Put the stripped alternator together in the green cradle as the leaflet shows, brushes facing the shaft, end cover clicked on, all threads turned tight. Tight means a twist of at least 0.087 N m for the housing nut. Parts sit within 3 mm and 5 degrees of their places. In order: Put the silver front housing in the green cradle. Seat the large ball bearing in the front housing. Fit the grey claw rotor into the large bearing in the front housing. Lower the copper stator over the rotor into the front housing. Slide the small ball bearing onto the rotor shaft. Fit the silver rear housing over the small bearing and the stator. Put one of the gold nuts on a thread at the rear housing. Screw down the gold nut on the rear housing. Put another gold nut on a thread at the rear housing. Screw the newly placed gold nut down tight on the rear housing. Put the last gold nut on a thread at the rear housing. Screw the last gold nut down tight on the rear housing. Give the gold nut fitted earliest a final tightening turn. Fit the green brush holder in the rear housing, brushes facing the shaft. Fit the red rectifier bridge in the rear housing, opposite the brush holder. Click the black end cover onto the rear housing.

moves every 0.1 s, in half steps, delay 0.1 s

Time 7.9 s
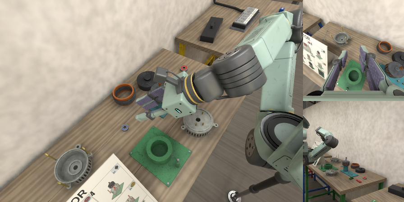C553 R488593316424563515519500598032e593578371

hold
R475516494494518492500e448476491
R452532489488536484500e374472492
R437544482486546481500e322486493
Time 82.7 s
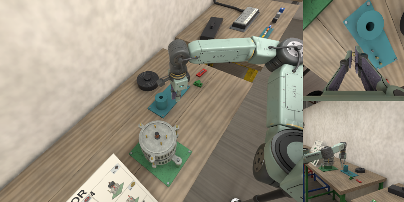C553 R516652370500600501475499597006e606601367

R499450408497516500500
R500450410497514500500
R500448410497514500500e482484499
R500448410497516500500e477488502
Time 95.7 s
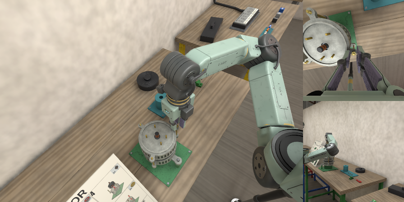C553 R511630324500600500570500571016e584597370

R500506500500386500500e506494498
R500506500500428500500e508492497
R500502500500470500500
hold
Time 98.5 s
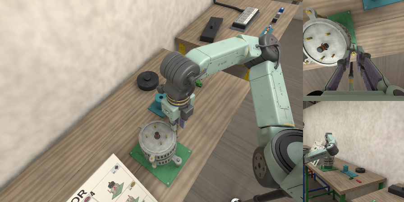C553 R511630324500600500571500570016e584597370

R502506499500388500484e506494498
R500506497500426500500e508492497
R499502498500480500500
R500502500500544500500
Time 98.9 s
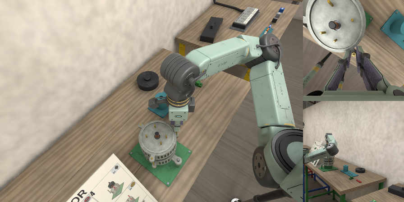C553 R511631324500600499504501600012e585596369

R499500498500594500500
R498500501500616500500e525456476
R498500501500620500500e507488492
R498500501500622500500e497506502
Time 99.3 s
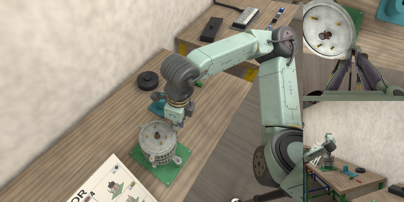C553 R511631324500600500554500584007e589588365

R498500501500624500500e495508504
R498500501500622500500e498506504
R500500503500620500500e505492496
R500500503500620500500e510482490
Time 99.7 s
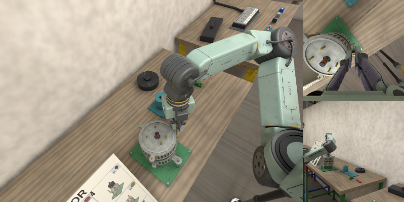C553 R511631324500600500599500511006e589589366

R500500503500614500510e519466478
R501500502500574500500
R500498500500520500500
R502494499500456500500
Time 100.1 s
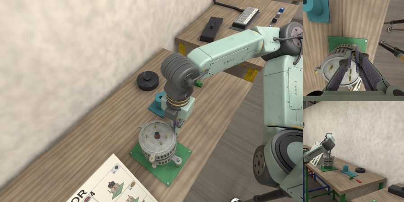C553 R511631324499600500581501441012e592584362

R502492499500406500500
R499494498500382500500e454572542
R500498500502378499500e454566535
R500500500502376499500e472540519
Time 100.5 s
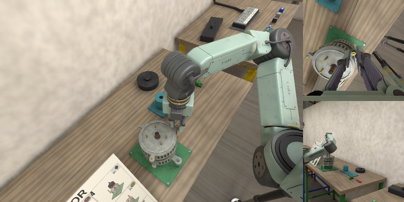C553 R511629324499600499599501490016e587592367

R502500499500378500500e491512504
R502502499500378500500e500500500
R500506500501378502500e504498499
R500508500501376502500e504500499
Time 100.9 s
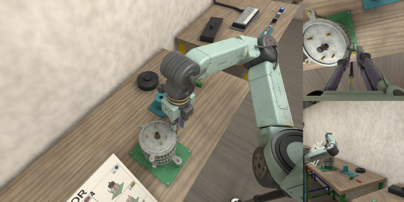C553 R511629324500600499571501570016e584598370

R502506499500384500500e500502500
R499506498500430500500
R500502500500472500500e500500500
R500500500
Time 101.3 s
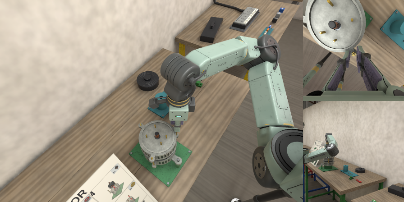C553 R511631324500600500504500600016e584598370

hold
R500500500500502500484
hold
R500502500500508500500
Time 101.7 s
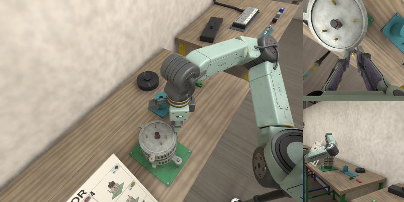C553 R511631324500600500502500600016e584598370

R500502500500548500500
R500500500500594500500
R498500501500618500500e528450474
R498500501500622500500e512478489
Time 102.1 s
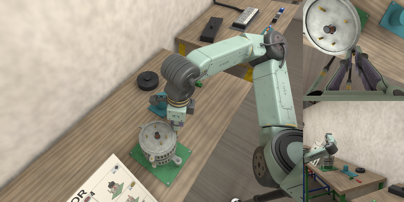C553 R511631324499600500534501594007e588592367

R500500503499620498500e503496498
R500500503499620498500e503496498
R500500503500622500500e503496498
R500500503500624500500e503494498
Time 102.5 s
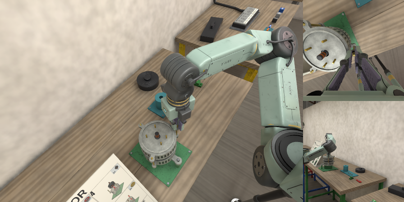C553 R511631324499600499594501534006e589589365

R500500503499620498500e507486492
R501500502499614498510e510480487
R501500502500572500500
R501498502502522499500
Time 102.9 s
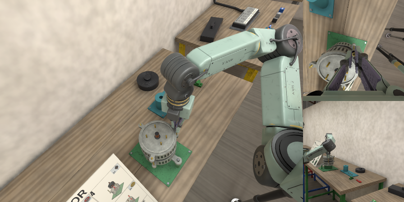C553 R511631324499600499587500450006e591586364

R500494500500456500500e483528518
R499492498500406500500
R500494500500380500500e454574539
R502498499502380499500e468548524
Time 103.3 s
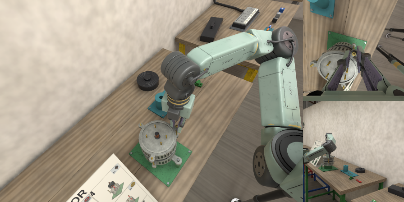C553 R511630324499600500595501470016e588591367

R502500499502380499500e486518508
R502502499500378500500e500500500
R500504500500380500500e503500500
R500506500501380502500e501504502
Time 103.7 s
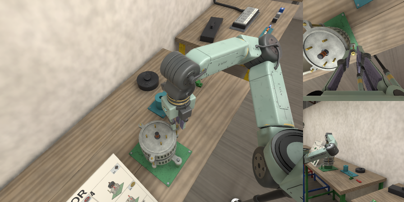C553 R511629324500600500590500544016e584597370

R500506500501378502500e501504502
R500506497500386500484e503500500
R500504497500426500500
R499502498500480500500
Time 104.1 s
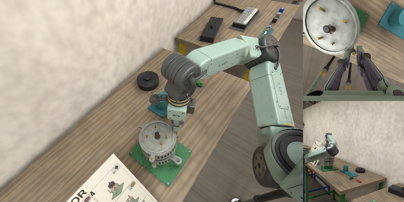C553 R511631324499600500514500599016e584597370

R500500500500544500500
R500500500499594498500
R498500501499618498500e531446472
R498500501500620500500e514474485
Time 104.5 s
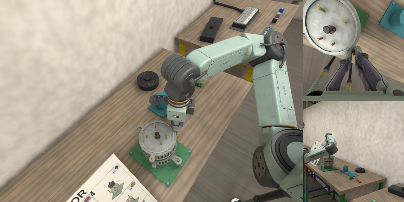C553 R511631324500600499535501594007e588592367

R500500503500622500500e504492495
R500500503500622500500e502496499
R500500503499622498500e500496497
R500500503499624498500e502494496
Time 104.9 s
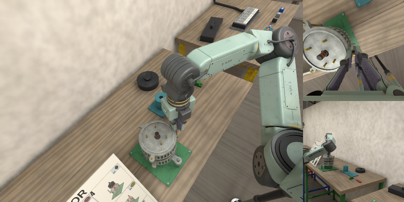C553 R511631324499600499594501534006e590588365

R500500503499624498500e504492495
R501500502500616500510e510480487
R501500502500572500500
R501498502500520500500
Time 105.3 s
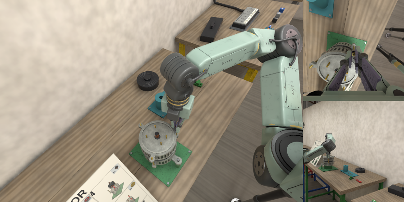C553 R511631324499600499587500450008e591586364

R500496500500456500500
R502492499500408500500e465556534
R502492499502384499500e454570539
R499498498502378499500e466548525
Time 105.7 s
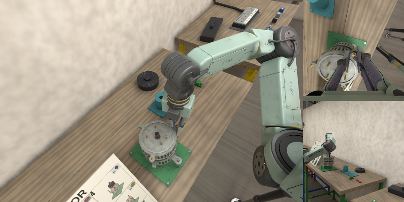C553 R511630324499600499595500469016e589590366

R499500498500378500500e486516508
R502500499500380500500e500500500
R500504500501378502500e503500500
R500506500501380502500e501504502
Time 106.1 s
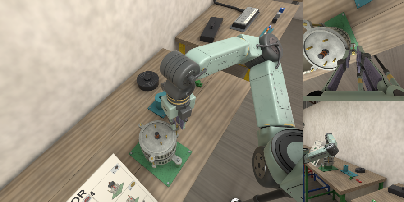C553 R511629324500600499584501554016e584596369

R500506500500378500500e500506503
R502506499500388500500e500502500
R500506500500428500500
R500502500500472500500
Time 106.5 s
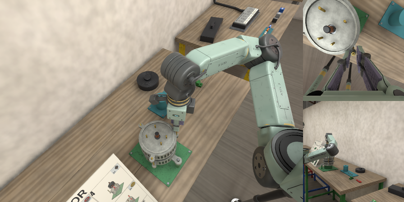C553 R511630324500600499515501599016e585597370

R500500500
hold
R500500500500500500484
hold
R499500498500508500500
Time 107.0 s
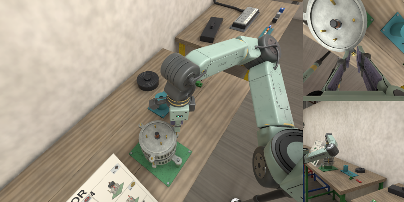C553 R511631324500600499502501600016e584598370

R498500497500550500500
R499502498500594500500
R498500501500618500500e528450474
R498500501500622500500e512480489
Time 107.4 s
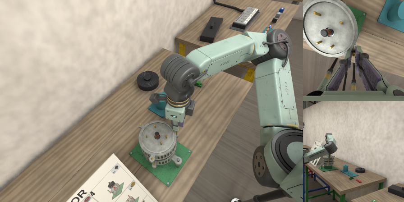C553 R511631324499600500546501589009e588591367

R498500501499620498500e500500500
R498500501500622500500e498502501
R498500501500620500500e500500500
R498500501500622500500e505490494
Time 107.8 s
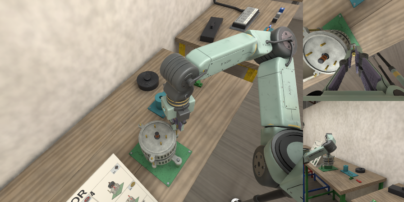C553 R511631324500600500597500523008e589589366

R500500503500624500500e507488492
R500500503500616500509e514474485
R498500501500572500500
R498498501500518500510
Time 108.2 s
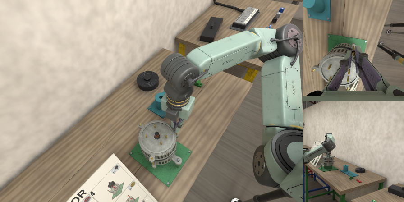C553 R511631324500600500582500443008e591586364

R500496500500456500508
R500492500500406500500e467556532
R500490500500384500500e456570538
R502494499500376500500e463556527
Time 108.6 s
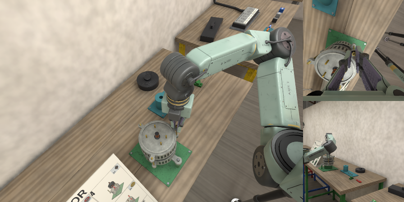C553 R511630324499600500598500480013e589590366

R500500500500378500500e481526512
R502502499502380499500e495506504
R500504497501378502500e498502501
R499506498501378502500e501504502
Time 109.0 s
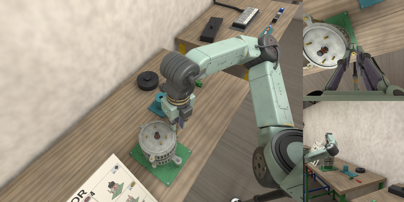C553 R511630324500600500578500563016e584597370

R500504500500378500500e503502500
R502506499500386500484e508494497
R500504500500428500500e508492497
R500502500500480500500
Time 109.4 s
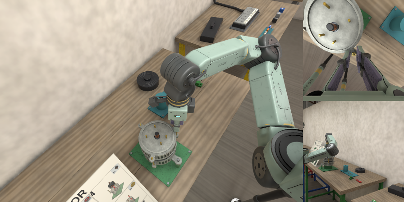C553 R511631324500600499514501599016e584597370

R499502498500544500500
R499500498500594500500
R500500500500618500500e524454475
R498500501499624498500e508482491
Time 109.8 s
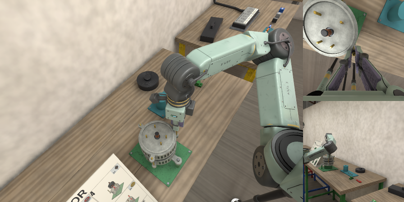C553 R511631324499600500545501589008e588591367

R498500501499622498500e497498500
R498500501500620500500e497500500
R498500501500620500500e500500500
R498500501500622500500e502498499
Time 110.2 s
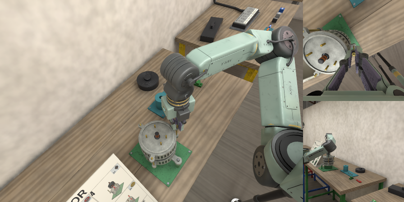C553 R511631324500600500597501523008e589589365

R498500501500622500500e504492495
R498500501500612500509
R498500501500574500500e516468481
R498498501500520500510
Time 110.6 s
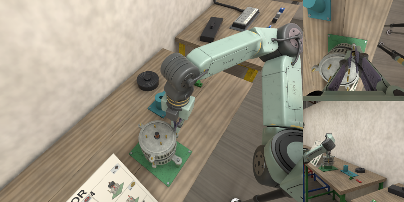C553 R511631324499600500583500444008e591585363

R500496500500456500507
R502494499500406500500e467556532
R502494499500384500500
R500498500500378500500e463556527
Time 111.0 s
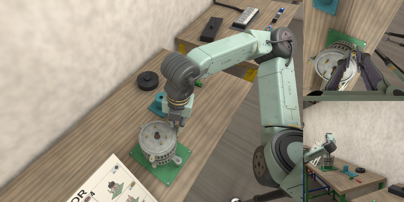C553 R511630324499600499598501480016e589589366

R500500500500380500500e481526512
R502500499503380500500e492506503
R502502499501380502500e498504501
R499506498500378500500e501502502
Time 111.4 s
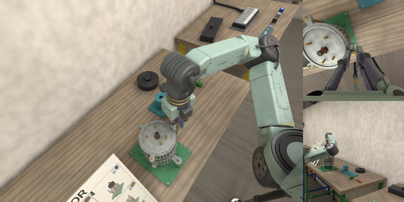C553 R511630324499600500578500562016e584597370

R500506500500378500500e502500499
R500504500500386500500e505492496
R500504500500428500500e506490495
hold
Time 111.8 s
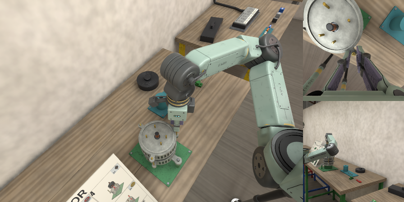C553 R511631324500600499507501600016e584597370

R500500500500496500500
hold
R500500500500506500500
R500500500500530500500
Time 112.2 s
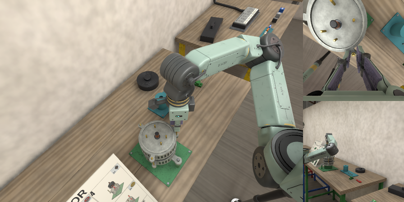C553 R511631324500600499502501600016e585596369

R500500500500556500500
R500500500500572500500
R500500500500572500484e518470484
R497502500500546500500
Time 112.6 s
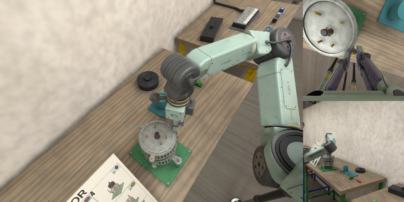C553 R511630324500600499541501591016e589590366

R496506501500526500500
R497504502500550500500e498502501
R498502501500588500500e494510505
R498502501500608500500e495508504
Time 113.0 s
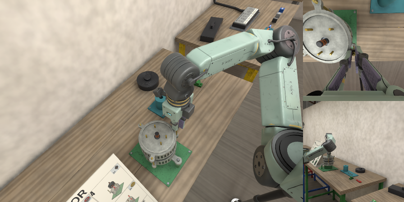C553 R511631324500600499571501571007e590588365

R498502501500614500500e500496497
R500502503500616500500e502498499
R500502503500616500500e502498499
R500502503499614498500e510484490
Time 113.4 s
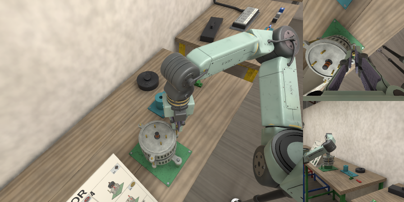C553 R511631324499600500600501497006e590588365

R500502503499608498510e508480487
R500502503500568500500
R498500501500520500500e498502501
R502496499500456500500
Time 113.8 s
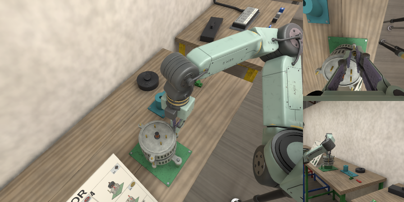C553 R511631325499600500580500440016e591585363

R500494497500406500500e465558534
R500494500500384500500
R500498500502380499500e468546524
R502500499503378500500e486518508
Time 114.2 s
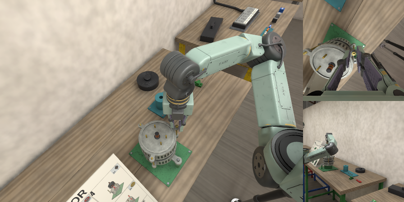C553 R511630324500600499600500502017e586595369

R500502497501380502500e500500500
R500502500500378500500e500500500
R500504500500376500500e498502501
R500506500500376500500e498504501
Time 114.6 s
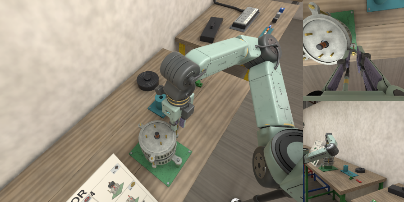C553 R511630324500600500563500578016e584597370

R502506499500386500500e503500500
R500504500500426500500
R500500500
R500500500500496500500
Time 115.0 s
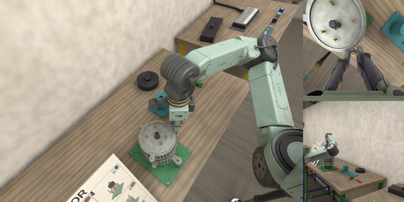C553 R511631324500600499504501600017e584598370

hold
R500500500500500500483
R499500498
R500502497500508500500
R499502498500548500500
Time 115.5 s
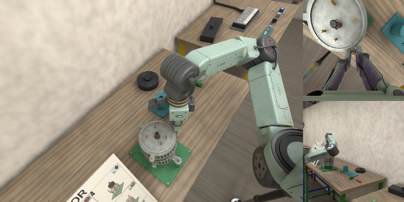C553 R511631324500600499503501600009e583598370

R498500501500594500500
R498500501500618500500e533446470
R498500501500622500500e515474484
R498500501500620500500e504492495
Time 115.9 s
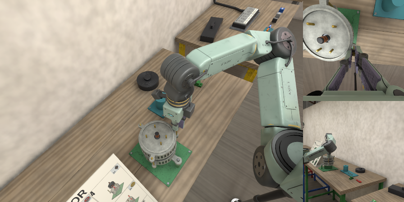C553 R511631324500600500564501577007e589590366

R498500501500620500500e502496499
R500500503500620500500e502496499
R500500503500624500500e503496498
R500500503499620498500e502494496
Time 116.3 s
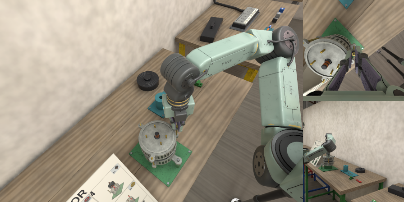C553 R511631324499600500600501501006e590588365

R500500503499614498510e509480488
R500500503500574500500
R500498500500520500500
R500494500500456500500
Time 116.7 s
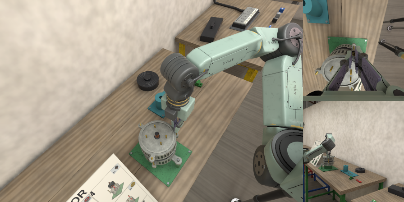C553 R511631324500600500580500440006e591585363

R500492500500406500500e465558534
R500494500500382500500e454574539
R500500500500380500500e470548523
R502500499501378502500e490516507
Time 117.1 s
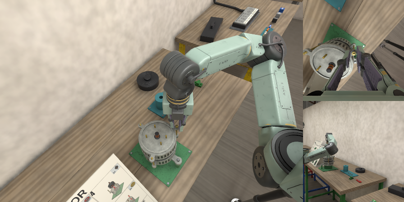C553 R511630324500600499600500501016e586594368

R502500499503378500500e500498500
R502502499501376502500e500500500
R500506500500380500500e498504501
R500506500500380500500e498504501
